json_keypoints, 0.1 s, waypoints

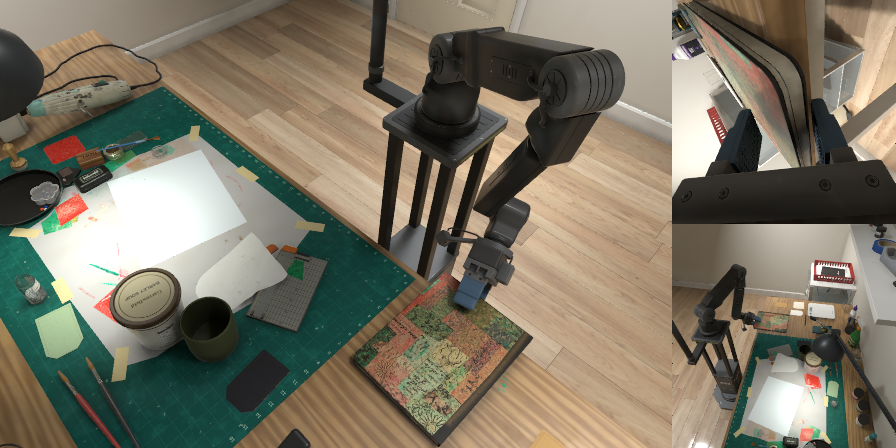R 231 257 11, 83 19 -53, -54 1 -84, 50. Camera 725 417 768, -45 -46 -76, -71 70 0
{"arm": {"points": [132.4, 233.4, 74.3, 250.4, 256.4, 40.1, 212.4, 257.2, -18.7]}}

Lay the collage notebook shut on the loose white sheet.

{"arm": {"points": [132.5, 233.6, 74.7, 239.6, 256.7, 23.4, 223.3, 257.0, -1.7]}}
